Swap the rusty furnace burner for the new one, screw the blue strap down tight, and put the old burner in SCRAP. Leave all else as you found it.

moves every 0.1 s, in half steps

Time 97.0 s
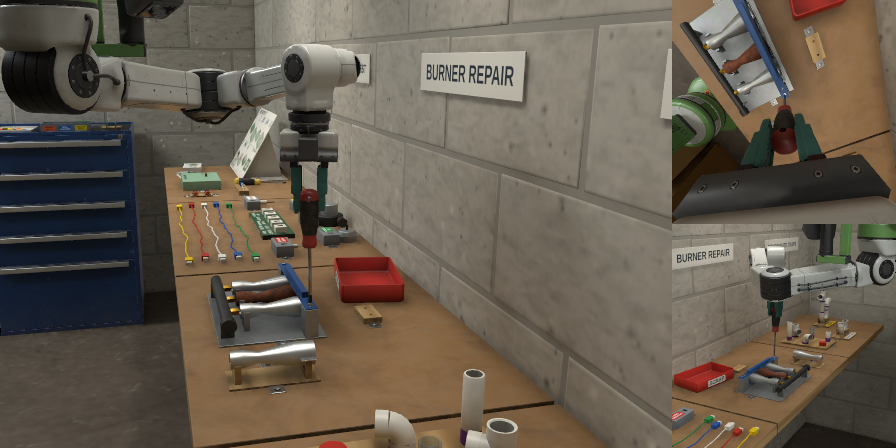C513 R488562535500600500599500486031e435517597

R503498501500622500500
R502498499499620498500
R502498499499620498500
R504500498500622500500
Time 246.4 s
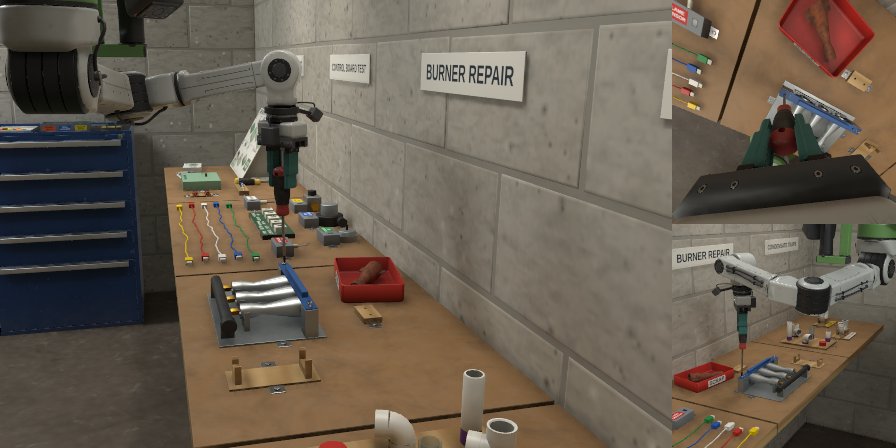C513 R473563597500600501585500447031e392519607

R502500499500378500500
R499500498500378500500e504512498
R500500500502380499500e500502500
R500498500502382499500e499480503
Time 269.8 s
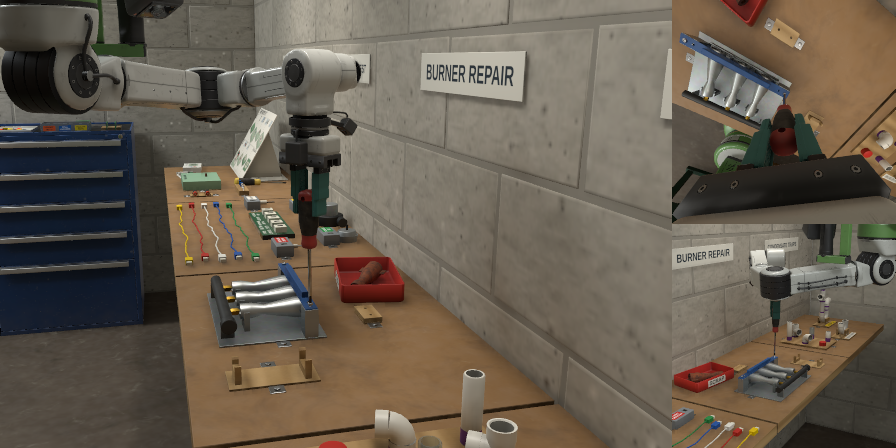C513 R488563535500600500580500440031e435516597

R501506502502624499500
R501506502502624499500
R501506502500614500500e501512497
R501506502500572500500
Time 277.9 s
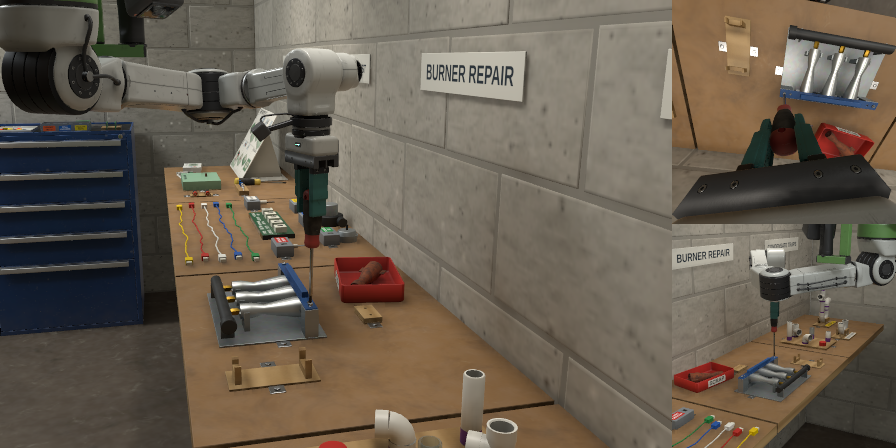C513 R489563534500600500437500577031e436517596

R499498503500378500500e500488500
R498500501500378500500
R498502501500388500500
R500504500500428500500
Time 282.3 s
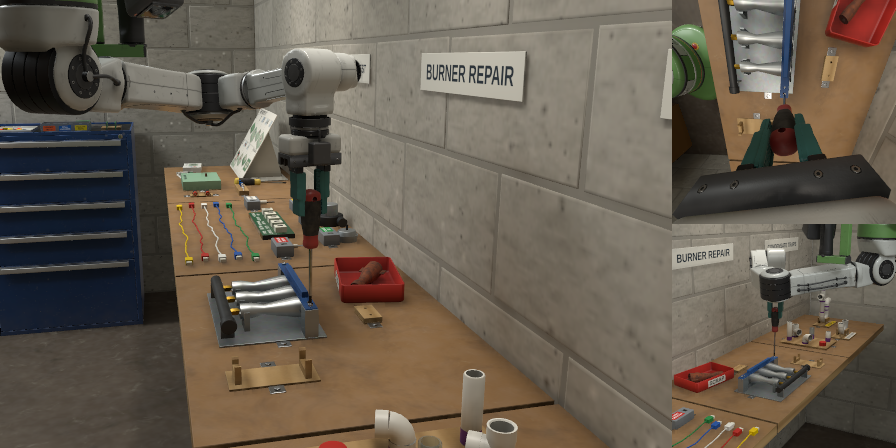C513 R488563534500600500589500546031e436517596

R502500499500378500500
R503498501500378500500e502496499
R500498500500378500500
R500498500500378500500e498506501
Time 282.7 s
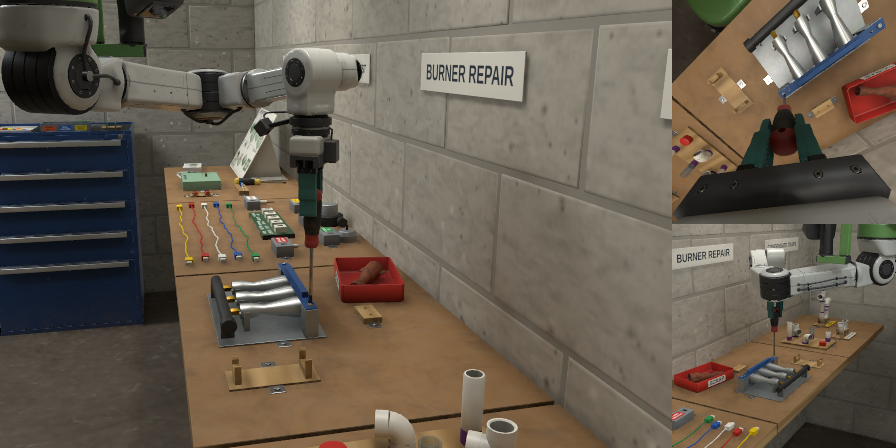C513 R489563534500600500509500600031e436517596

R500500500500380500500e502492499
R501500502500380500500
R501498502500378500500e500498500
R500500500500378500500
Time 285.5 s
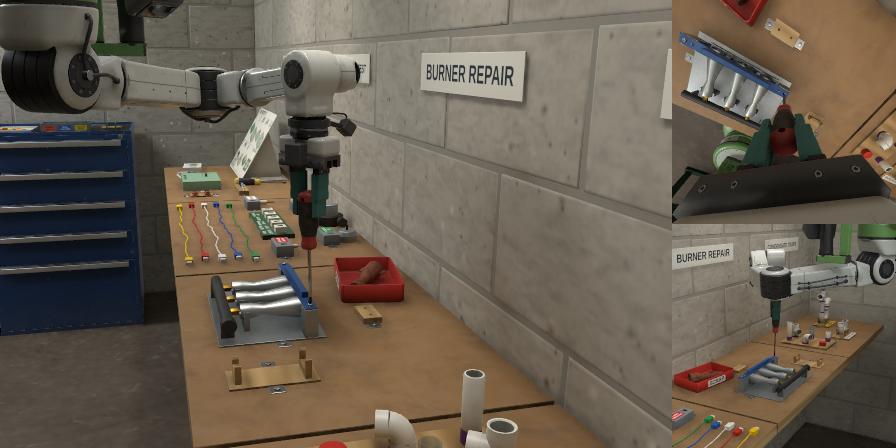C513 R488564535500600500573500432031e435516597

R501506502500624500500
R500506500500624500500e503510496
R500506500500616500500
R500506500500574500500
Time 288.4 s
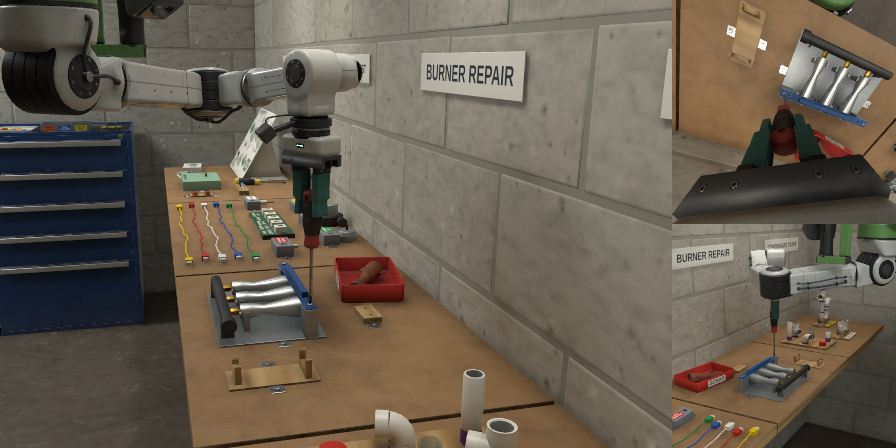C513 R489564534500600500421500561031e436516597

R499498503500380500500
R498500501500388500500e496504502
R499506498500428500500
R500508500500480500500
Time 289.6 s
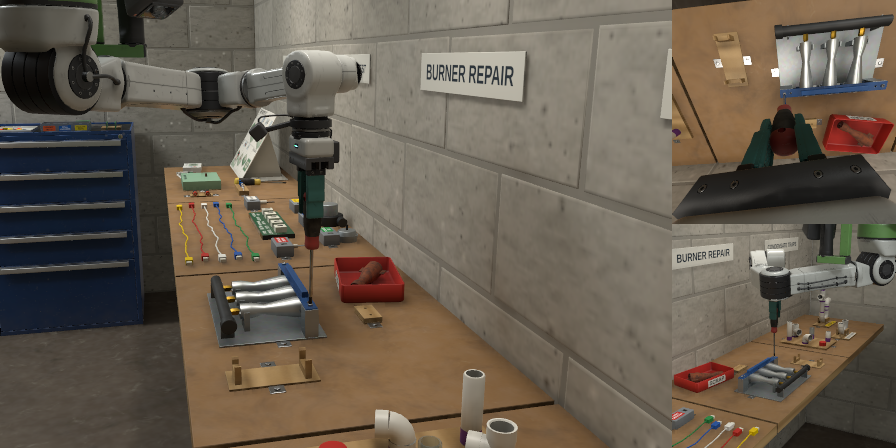C513 R489564534500600500477500597031e436516597

R498506501500624500500
R498506501500624500500
R498506501500624500500
R497506499502624499500
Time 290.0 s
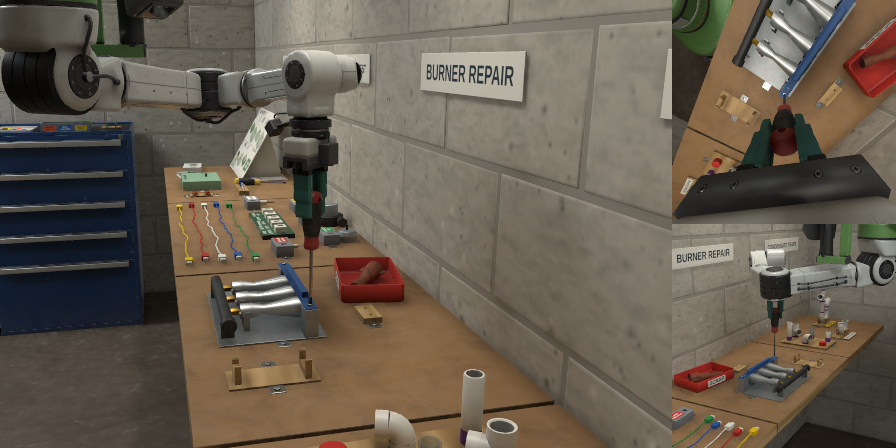C513 R489564534500600500561500579031e436516597

R498506501502624499500
R498506501500624500500
R499506503500622500500
R498506501500624500500
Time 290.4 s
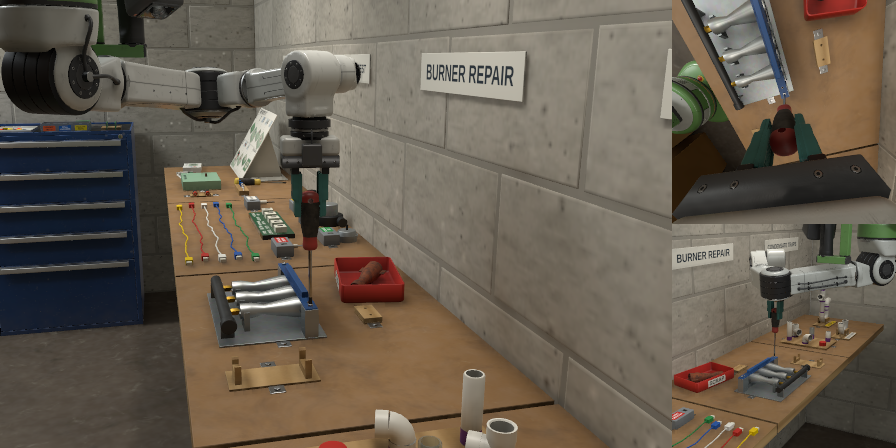C513 R488564535500600500600500503031e435516597

R500506500502624499500
R500506500502624499500
R501506502500624500500e501510497
R501506502500624500500
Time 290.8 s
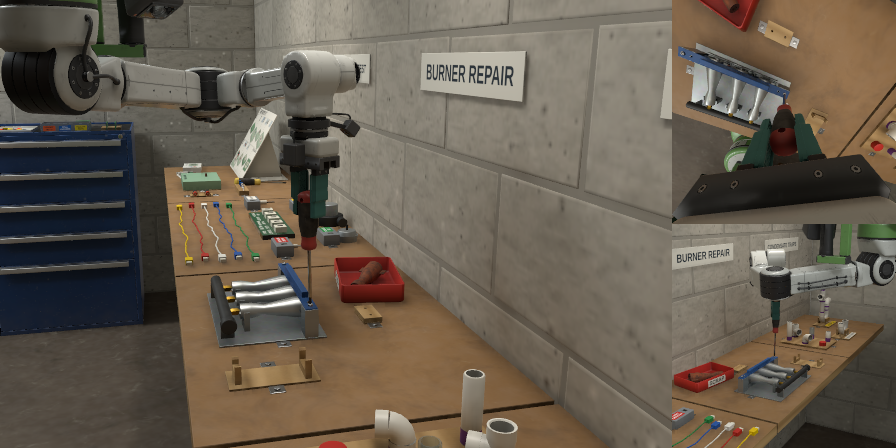C513 R488564535500600500573500432031e435516597

R501506502500624500500
R500506500500616500500
R500506500500574500500e500494500
R500506500500530500500
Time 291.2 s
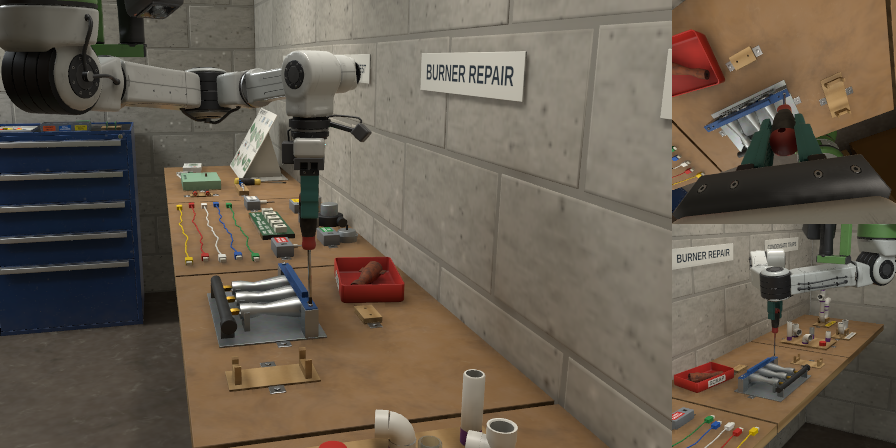C513 R488564535500600500496500400031e435516597

hold
hold
R500500500e500506500
R500496500500494500500e503514496
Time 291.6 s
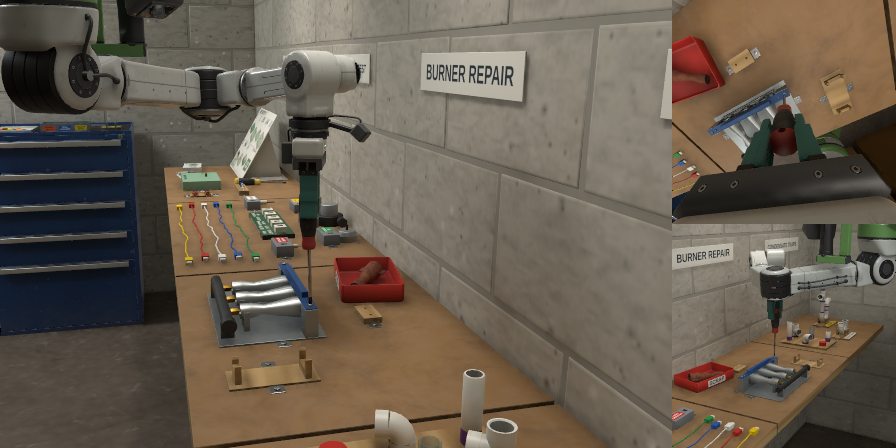C513 R488564535500600500494500400031e435516597

R499496498500452500500e503512496
R499496498503406501500e503492501
R499498498500384500500
R499500498500380500500
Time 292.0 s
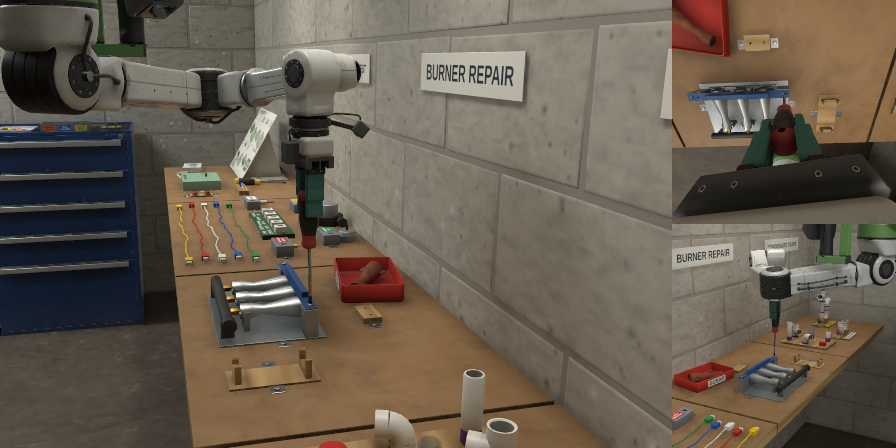C513 R488564535500600500548500412031e435517597

R499500498500380500500e500504500
R499498498500378500500e504486498
R499498498500378500500
R499500498500378500500e500502500
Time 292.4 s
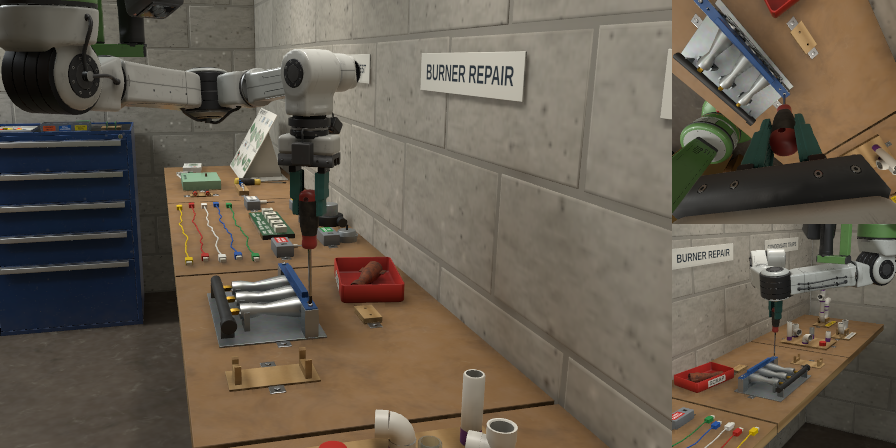C513 R488564535500600500598500482031e435517597

R502500499500380500500
R502498499501380502500e503492501
R502498499501378502500
R500498500500378500500e500496500
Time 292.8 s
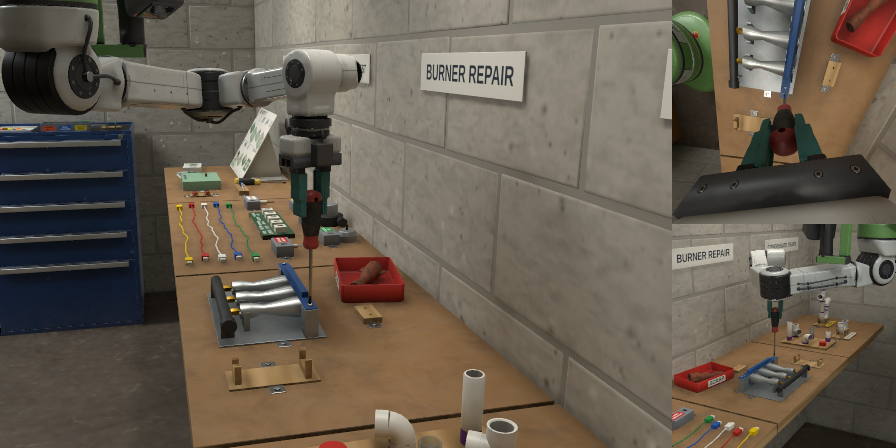C513 R488564534499600500576500565031e436516597

R500500500500378500500
R500500500500378500500
R502500499500378500500e502494499
R501498502502380499500
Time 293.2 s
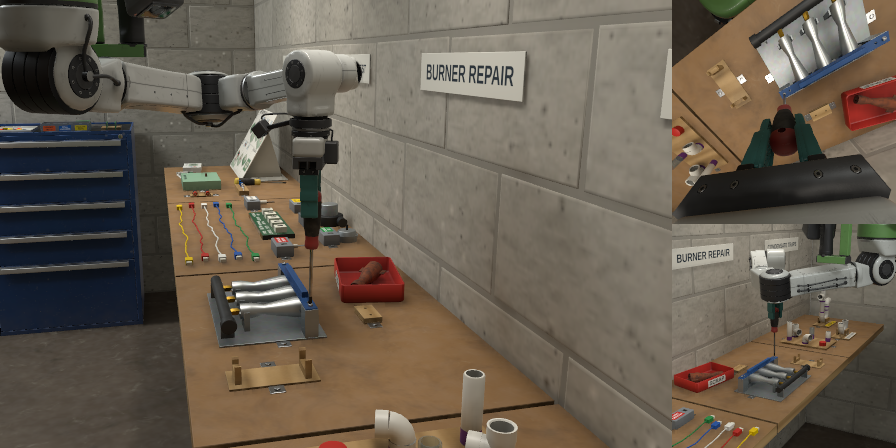C513 R489564534500600500509500600031e436517596

R501498502500380500500e500494500
R500500500500378500500
R498500501500378500500
R498500501500378500500e500492500
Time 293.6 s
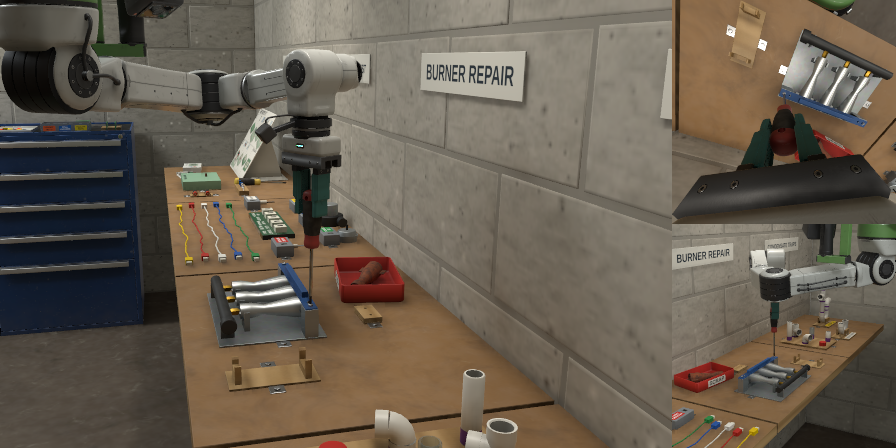C513 R489564534500600500421500561031e436518596

R499498503500378500500
R499498503501386502500e502498499
R500504500500428500500
R500508500500482500500
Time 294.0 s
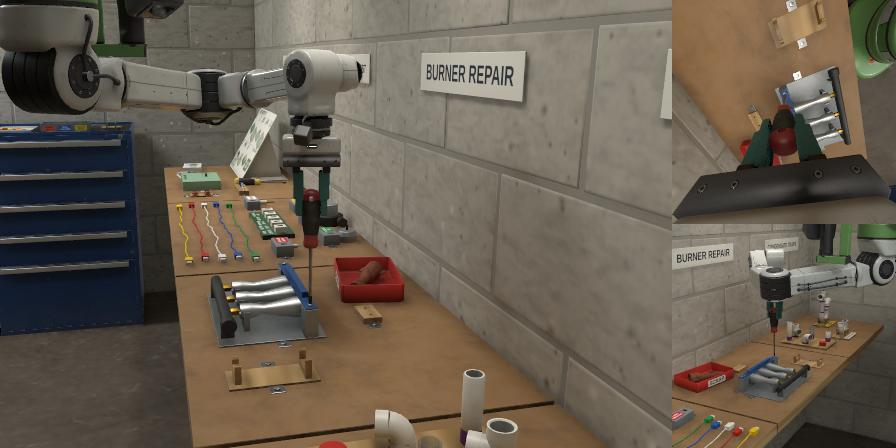C513 R489564535500600500400500491031e436517597

R500508500500544500500
R500508500501592502500e499494503
R499506498503616501500e504484500
R499506498502620499500e500504500
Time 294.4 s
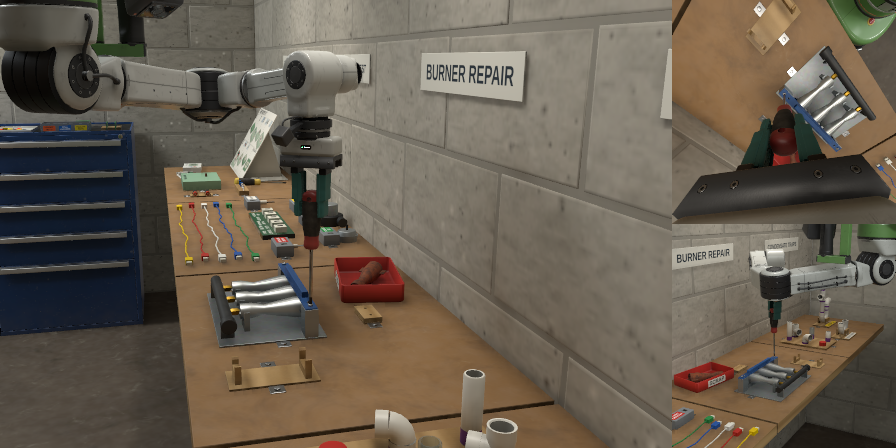C513 R489564535500600500410500543031e436516597

R499506498501622502500
R500506500501622502500
R499506498500622500500e502494499
R498506501500622500500
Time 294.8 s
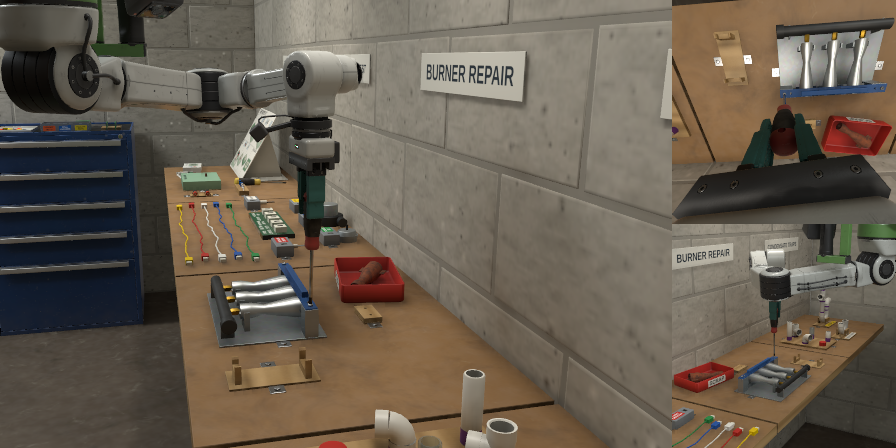C513 R489564534500600500464500593031e436516597

R497506499500622500500
R497506499500622500500
R497506499501622502500
R500506500501622502500
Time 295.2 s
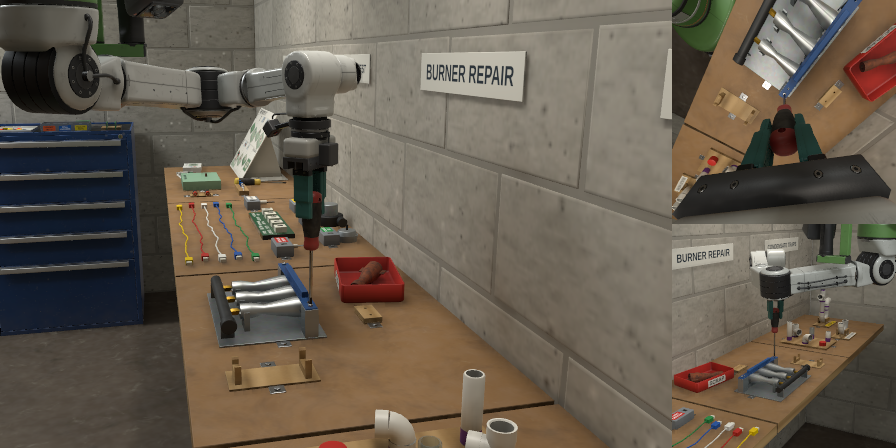C513 R488564534500600500558500582031e436516597

R498506501500622500500e499512498
R498506501500614500500
R498506501500576500500
hold
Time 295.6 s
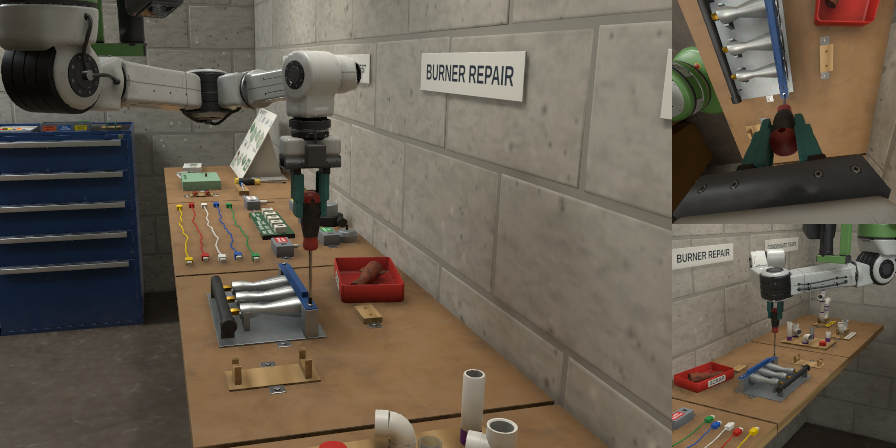C513 R488564534500600500596500527031e436517597

hold
hold
R499506498502546499500
R497506499502586499500
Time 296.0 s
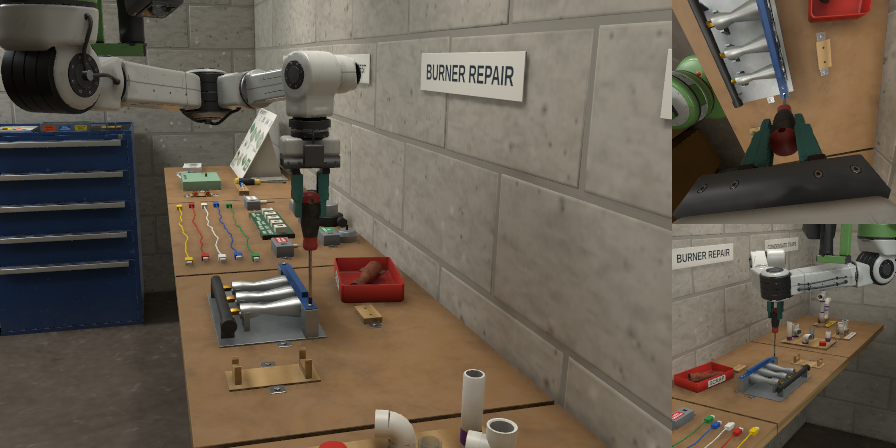C513 R488564534500600500599500511031e435517597

R498506501500602500500
R498506501500596500500
R500506500501566502500
hold
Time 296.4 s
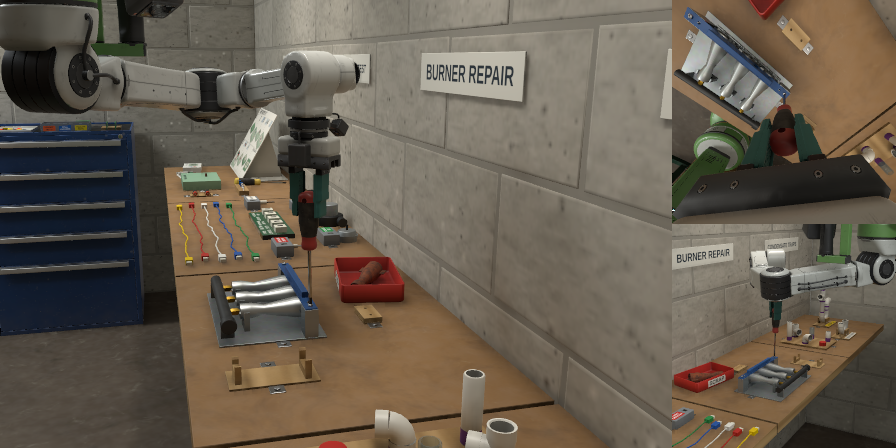C513 R488564535500600500589500455031e435516597

hold
hold
R497506499500494500500
R497506499500480500500
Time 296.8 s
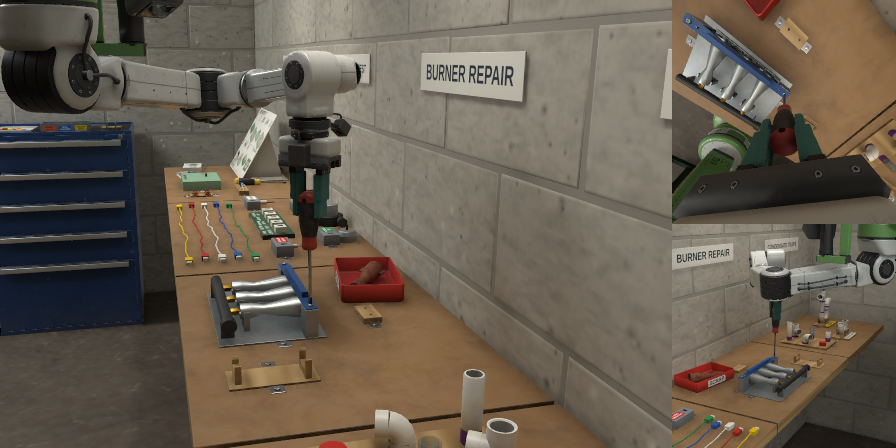C513 R488564535500600500589500455031e435516597

R499506498500482500500
R500506500501492502500
hold
hold
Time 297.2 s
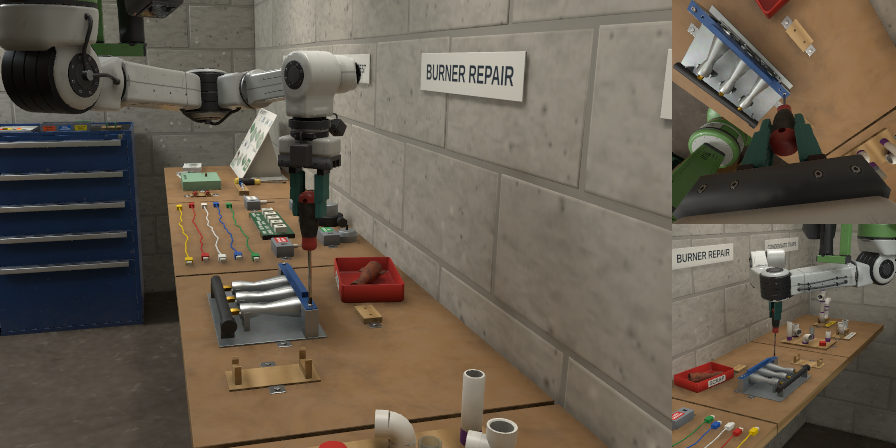C513 R488564535500600500593500463031e435517597

R499490498
R499474498
R503454496500496500500e514494492
R507450492500488500500e519504489
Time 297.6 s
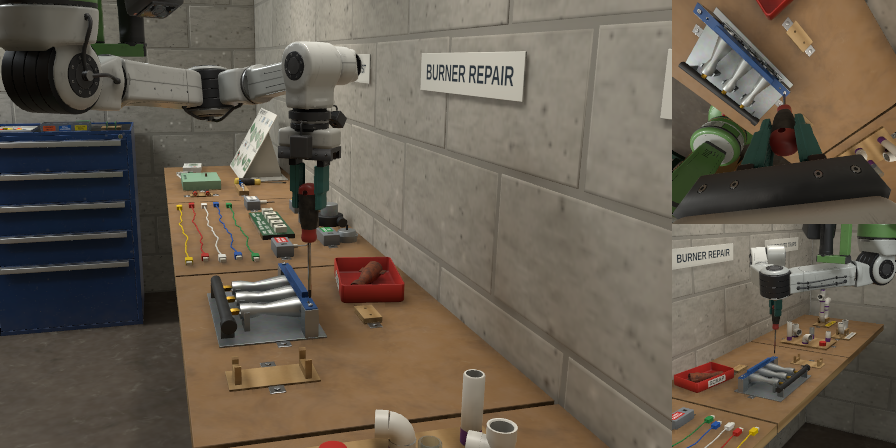C513 R488559534500600500593500464031e437516596

R514466481500472504500e533488482
R525484466501454506500e546474475
R538496449502434508500e557460467
R548498437503416510500e570446453
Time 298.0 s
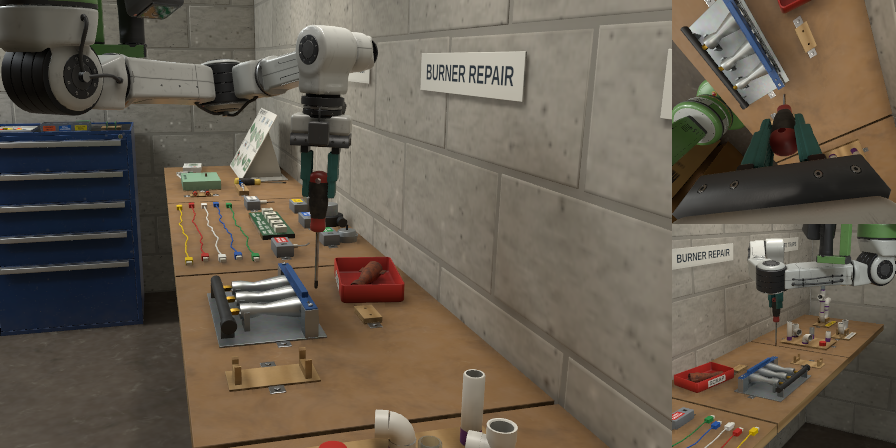C513 R492555529496600500599504489031e446511591

R555500429505404513500e576456443
R557502425508396514500
R561508423510396515500
R565522423513396516500e575504416
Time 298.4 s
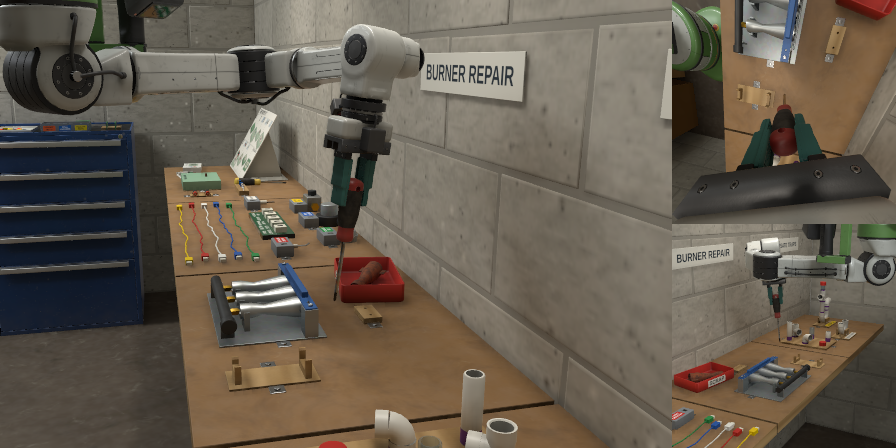C513 R506555512485599498576512564031e462506576

R568540424517400518500
R570554428519404517500
R565564435519416517500
R556566444518428515500
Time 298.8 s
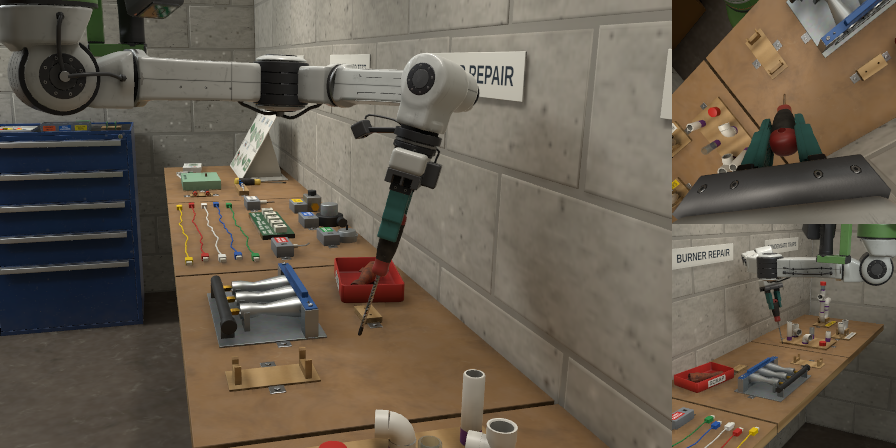C513 R520566497473596497516508598031e476511555

R540562457514446513500e529528425
R523558471511464508500
R507546485506482503500
R499538494502494499500
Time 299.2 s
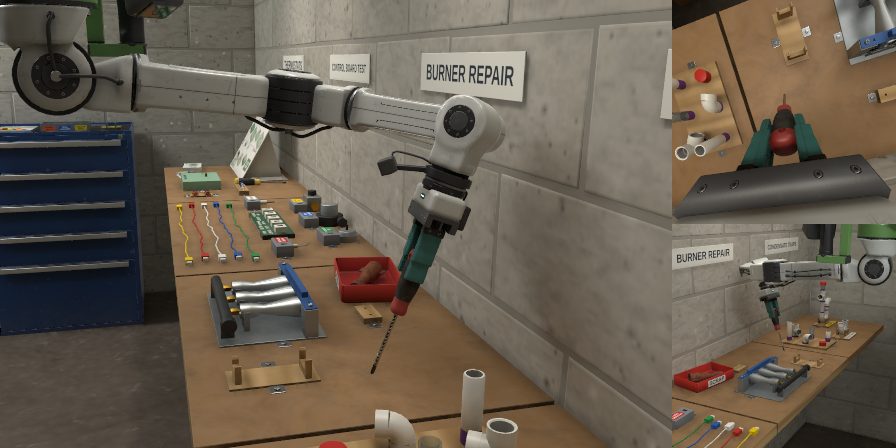C513 R526578490467594496487499599031e480517543

R505526502501498493500
R521520505500500488500
R538524507503500480500
R552534508504500470500
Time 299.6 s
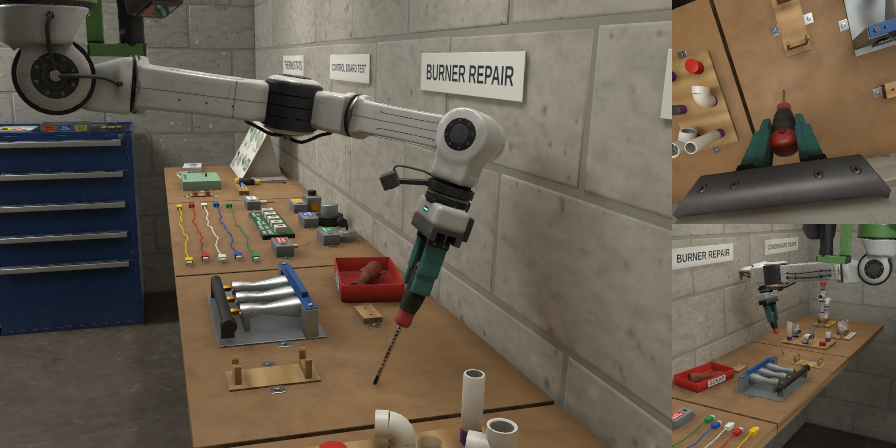C513 R530582490473596497486499599032e480518542

R555542509504500466500
R552548508503500469500
R548552508502500471500
R545552507503502473500
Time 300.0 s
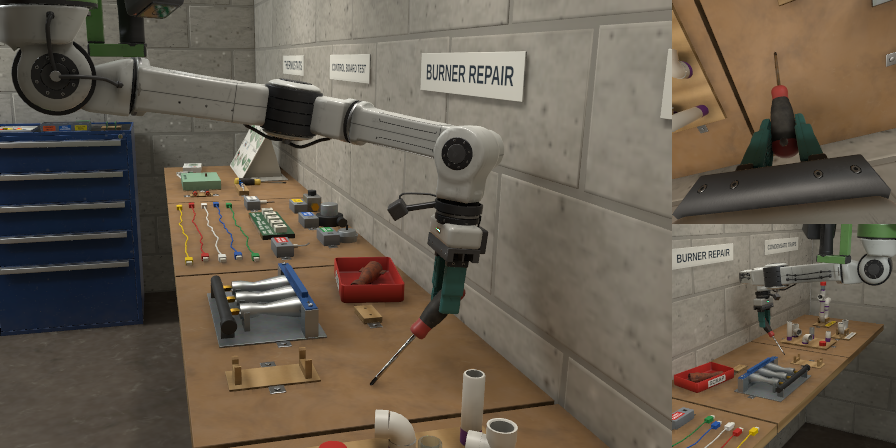C513 R541591492493600499485500599032e480521542

R542556506504502475500
R540562506504500477500
R535564506505500479500
R531566506503500480500
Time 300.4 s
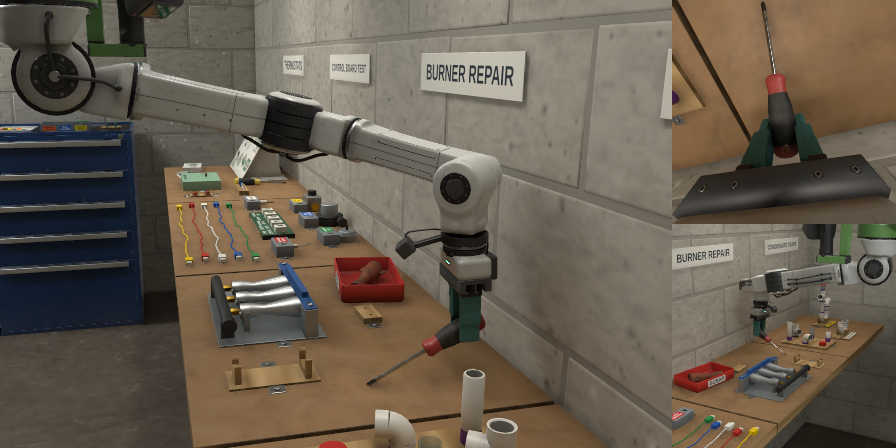C513 R549603493507600501486500599032e480526540

R525568504502502483500
R518566504502502487500e498532483
R513556502501500490500e499522485
R510542501501500490500
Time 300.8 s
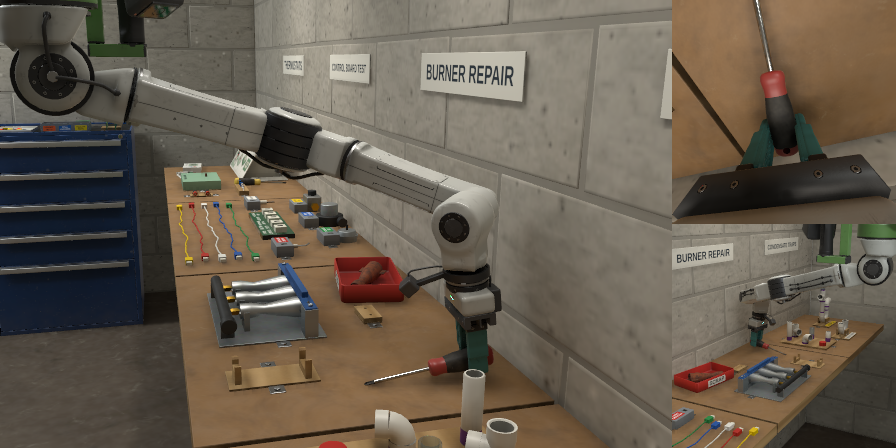C513 R553616494514599502486500599032e479532536

R505524502
hold
R503504501
hold
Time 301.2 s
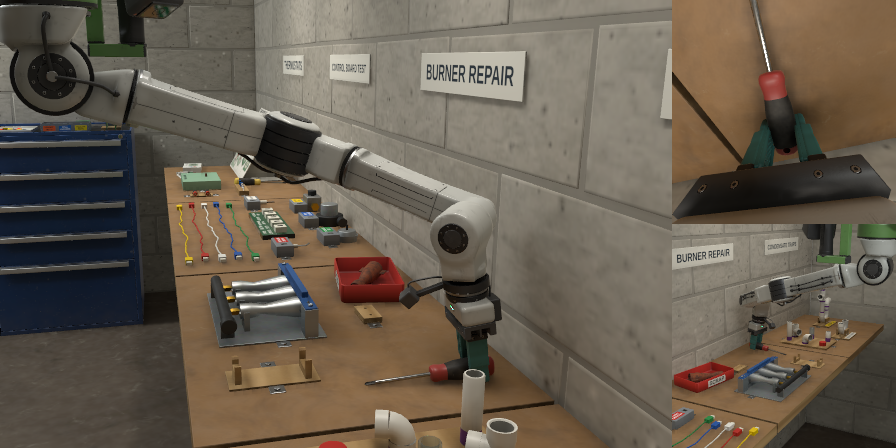C513 R553619494515599502486500599031e479534535

hold
R501502502502498495516
hold
hold
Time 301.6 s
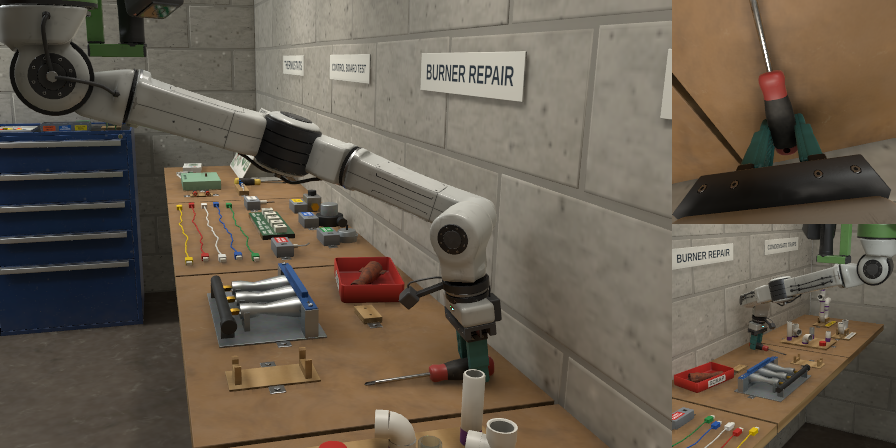C513 R553619494515599503486500599034e479534535

R502502499500500496500
hold
hold
hold
